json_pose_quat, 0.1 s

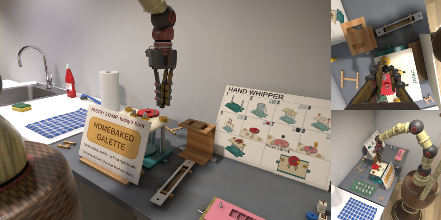R 545 -90 229, -1 -1 -100, -97 24 0, 17. Base. Camera -62 -515 448, 78 53 -33, 57 -82 3
{"arm": {"position": [0.545, -0.090, 0.229], "rotation": [0.006, 0.614, -0.789, 0.003], "gripper": 0.017}, "base": [0.000, 0.000, 0.000]}

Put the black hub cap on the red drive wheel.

{"arm": {"position": [0.559, -0.036, 0.233], "rotation": [0.004, 0.678, -0.735, 0.000], "gripper": 0.000}}
